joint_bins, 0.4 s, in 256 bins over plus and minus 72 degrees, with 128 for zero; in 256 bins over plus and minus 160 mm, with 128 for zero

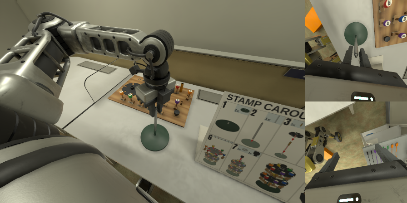R joints 105 33 64 108 72 102 34, 57 -572 282, 0 0 -100, 0 -100 0, 110. L joints 104 50 -94 131 -79 89 150, 316 156 195, 0 0 -100, 93 -36 0, 22. Torso joints 350. Base. Head 31 45. Camera 110 43 476, 61 37 -70, 52 -85 0

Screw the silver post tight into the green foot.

128 128 128 128 128 128 128 255 128 128 128 128 128 128 128 22 128 128 128 128 128 128
